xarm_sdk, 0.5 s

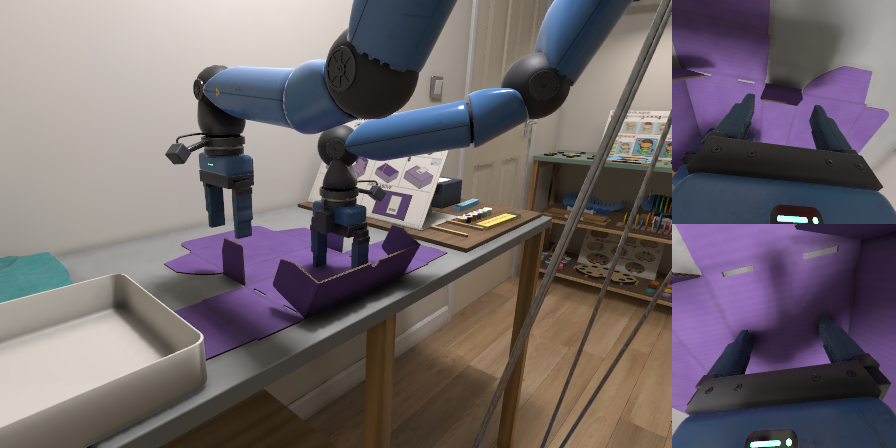R 456 51 15, 0 0 -100, -100 2 0, 93. L 568 207 106, 0 0 -100, 100 -2 0, 78. Base. Camera -54 569 311, 68 -68 -28, -71 -71 0
right.set_servo_cartesian([455.9, 50.5, 14.8, -180.0, 0.1, -90.9])
right.set_gripper_position(845)
left.set_servo_cartesian([568.3, 207.3, 106.0, 179.9, 0.2, 89.0])
left.set_gripper_position(705)
base.move(0.0, 0.0, 0.0)

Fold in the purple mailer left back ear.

right.set_servo_cartesian([453.3, 48.6, 3.6, -180.0, 0.0, -90.6])
right.set_gripper_position(850)
left.set_servo_cartesian([569.0, 209.1, 101.7, 180.1, 0.2, 89.0])
left.set_gripper_position(850)
base.move(0.0, -0.1, 0.0)
